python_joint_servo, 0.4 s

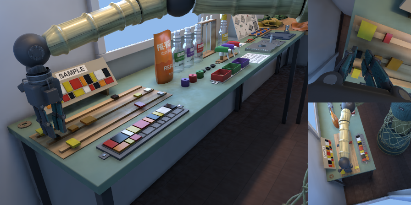R joints 95 15 72 58 104 79 -103, 962 -45 47, -1 0 -100, -59 -81 0, 24. Torso joints 578. Camera 607 585 414, 8 -90 -43, -100 -5 -7
arm.servo_j([1.667, 0.265, 1.252, 1.008, 1.815, 1.377, -1.806])
arm.gripper.move(0.024)
torso.move(0.578)

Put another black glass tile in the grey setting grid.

arm.servo_j([1.666, 0.264, 1.249, 1.008, 1.809, 1.370, -1.803])
